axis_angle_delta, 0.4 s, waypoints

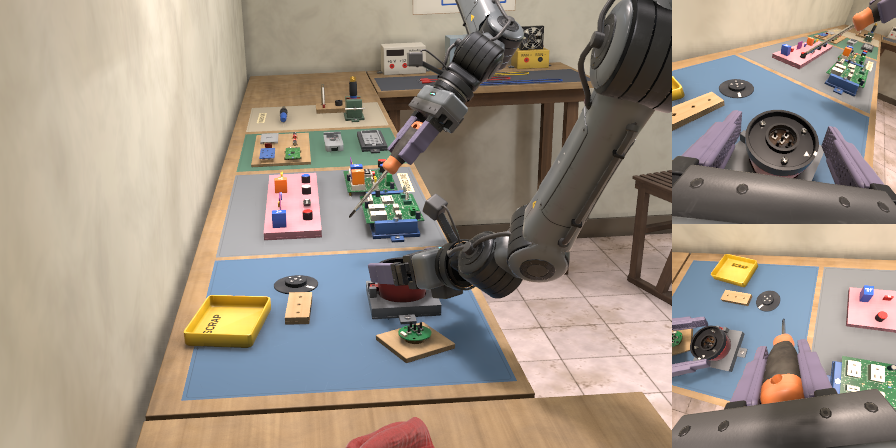R 313 -182 187, 67 23 -71, 32 -95 0, 33. L 342 30 67, 43 -85 -32, -89 -45 1, 94. Base. Camera 505 1176 544, -5 -94 -33, -100 7 -4

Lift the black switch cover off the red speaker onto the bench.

right position: 0.0 0.0 0.0; gripper: 2.0
left position: 0.3 -0.3 2.5; rotation: 0.20 0.28 0.94 18.0
base: 0.0 0.0 0.0
